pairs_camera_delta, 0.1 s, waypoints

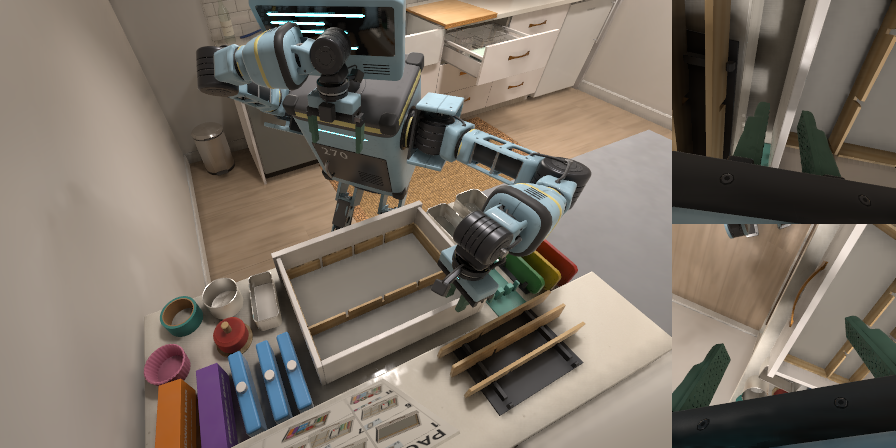R 2 -202 789, 6 68 73, 89 30 -35, 110. L 259 163 694, 5 68 73, -40 -66 64, 28. Base. Camera 802, -6 -68 -73

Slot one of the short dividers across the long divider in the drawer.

L: position x=+63 y=+2 z=-40 rotation rx=+0.0 ry=+1.0 rz=+0.7 | base forward=+0 left=-1 turn_left=+0.1
